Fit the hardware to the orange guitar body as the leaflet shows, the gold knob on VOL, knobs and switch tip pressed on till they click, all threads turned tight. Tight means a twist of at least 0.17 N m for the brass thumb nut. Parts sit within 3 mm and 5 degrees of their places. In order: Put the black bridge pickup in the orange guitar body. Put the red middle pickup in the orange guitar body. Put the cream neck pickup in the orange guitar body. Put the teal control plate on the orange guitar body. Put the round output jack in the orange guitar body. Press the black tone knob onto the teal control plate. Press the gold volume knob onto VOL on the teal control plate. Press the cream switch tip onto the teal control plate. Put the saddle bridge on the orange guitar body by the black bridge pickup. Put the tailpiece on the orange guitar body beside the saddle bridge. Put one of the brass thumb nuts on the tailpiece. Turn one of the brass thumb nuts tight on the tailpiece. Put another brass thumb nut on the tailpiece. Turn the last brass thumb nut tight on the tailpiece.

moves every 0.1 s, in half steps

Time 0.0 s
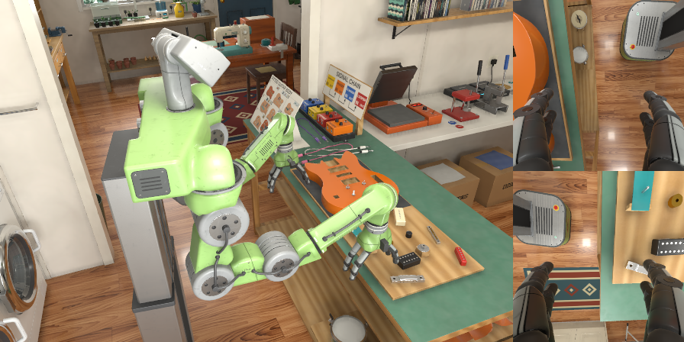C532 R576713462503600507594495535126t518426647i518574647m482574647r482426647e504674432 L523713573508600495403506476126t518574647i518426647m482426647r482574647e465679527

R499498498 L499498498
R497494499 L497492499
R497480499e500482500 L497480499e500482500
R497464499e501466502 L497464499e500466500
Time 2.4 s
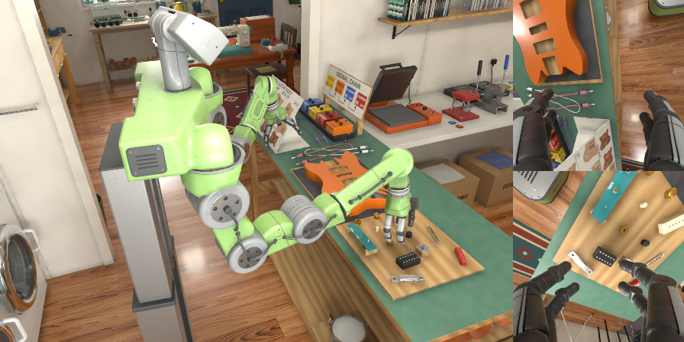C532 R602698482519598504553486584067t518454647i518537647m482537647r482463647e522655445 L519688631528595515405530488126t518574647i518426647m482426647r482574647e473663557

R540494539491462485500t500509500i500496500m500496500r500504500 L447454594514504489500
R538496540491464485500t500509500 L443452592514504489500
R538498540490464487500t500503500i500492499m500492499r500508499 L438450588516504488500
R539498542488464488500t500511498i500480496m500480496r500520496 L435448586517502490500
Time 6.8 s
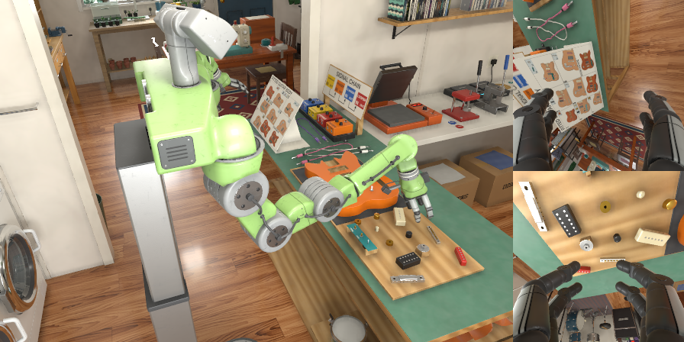C532 R623697502536593501497500600052t518466646i518534647m482534647r482466647e536653461 L463663684539584538412546490126t518574647i518426647m482426647r482574647e445645591

R498498445500508500500 B505503519
R497498441500508500500 B505503519
R496498439500508500500 B506503520
R497500437498508501500 B506503520
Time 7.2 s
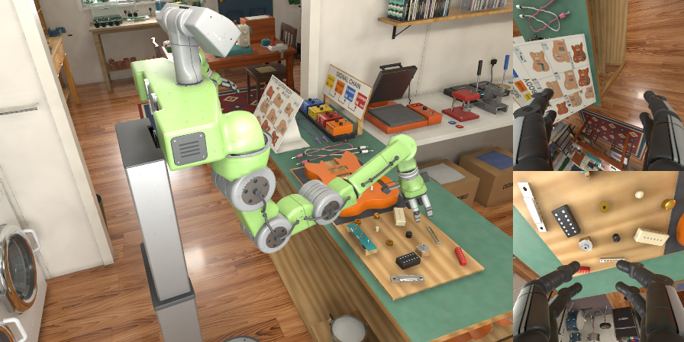C532 R623697503536593502497499600052t518466646i518534647m482534647r482466647e535656462 L452664686537584540412546485126t518574647i518426647m482426647r482574647e440645592

R497500437498508501500 B506503521
R497500437500510500500 B506503522
R496498435500510500500 B507504522
R497498432500508500500 B507504522
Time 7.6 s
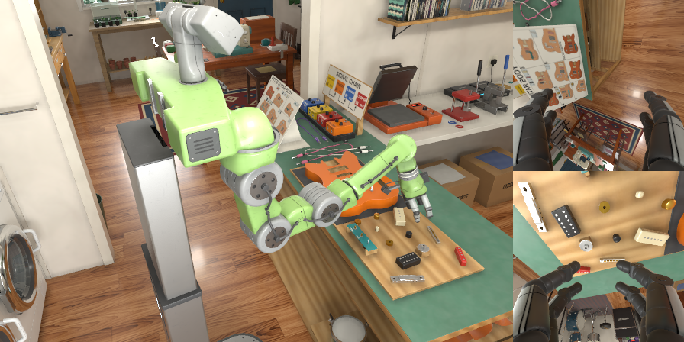C532 R623697503536593502497499600052t518466646i518534647m482534647r482466647e536659464 L441663688534584542413546479126t518574647i518426647m482426647r482574647e434645594

R499500431498510501500 B506504523
R497500432498510501500 B506503524
R497498429500510500500 B507503524
R496500428500510500500 B507504524
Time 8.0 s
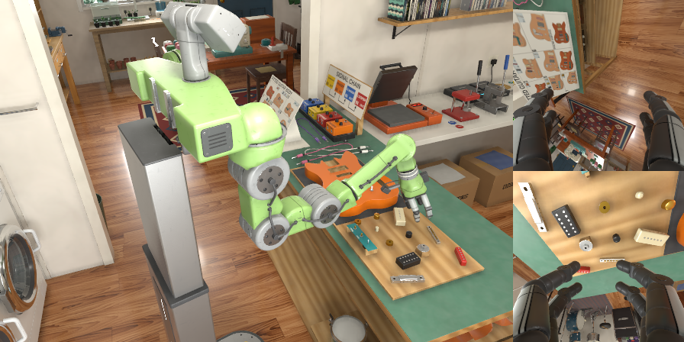C532 R622697503536593502497499600052t518466646i518534647m482534647r482466647e535662466 L427664690531584545415546473126t518574647i518426647m482426647r482574647e427645595

R498500427500510500500 B507504524
R497498429498510501500 B507504524
R496500428498510501500 B507504525
R498500427500510500500 B507504525
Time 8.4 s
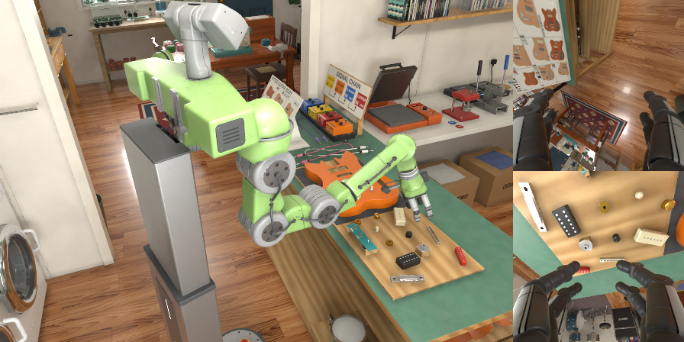C532 R622697503536593502497500600052t518466646i518534647m482534647r482466647e535664468 L415663690528584547417546468126t518574647i518426647m482426647r482574647e420645596

R497498425500510500500 B507504525
R497500425498510501500 B507504525
R497500425498510501500 B508504525
R497500425500512500500 B508504525
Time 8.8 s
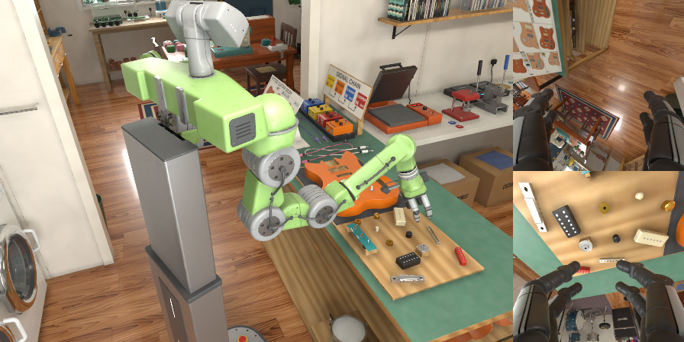C532 R622697503536593502497500600052t518466646i518534647m482534647r482466647e534666471 L398663689524584549420546461126t518574647i518426647m482426647r482574647e413645596

R500500426500512500500 B507504525
R498500427498510501500 L501498497 B507504525
R497498425498510501500 B507504525
R498500427500510500500e496504489 Le502492496 B507504525
